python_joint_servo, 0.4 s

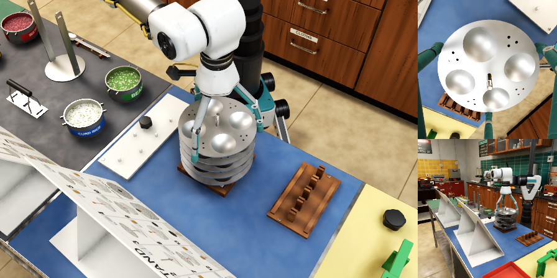R joints 110 47 -99 68 -81 96 68, 644 -303 138, -2 2 -100, -68 74 3, 170, tips 0 -89 200, 79 49 200, -79 49 200. Torso joints 284. Base. Camera 1222 -485 879, -59 17 -79, 28 96 0
arm.servo_j([1.913, 0.815, -1.726, 1.184, -1.405, 1.671, 1.190])
arm.gripper.move(0.170)
arm.move_thumb(0.000, -0.089, 0.200)
arm.move_index(0.079, 0.049, 0.200)
arm.move_middle(-0.079, 0.049, 0.200)
torso.move(0.284)
base.move(0.000, 0.000, 0.000)

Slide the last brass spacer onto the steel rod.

arm.servo_j([1.917, 0.814, -1.725, 1.183, -1.404, 1.676, 1.190])
arm.gripper.move(0.175)
arm.move_thumb(0.000, -0.096, 0.200)
arm.move_index(0.083, 0.049, 0.200)
arm.move_middle(-0.083, 0.049, 0.200)
